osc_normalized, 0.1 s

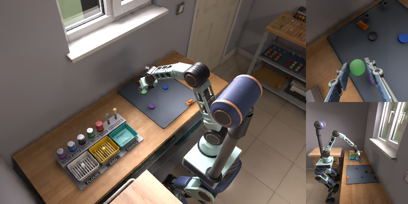R 605 -47 149, 41 -16 -90, -37 -93 0, 43. Base. Camera -187 792 1364, 42 -50 -76, -74 -67 4

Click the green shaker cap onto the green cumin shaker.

[0.010, 0.149, 0.029, -0.001, 0.001, 0.102, 0.52, 0.000, 0.000, 0.000]
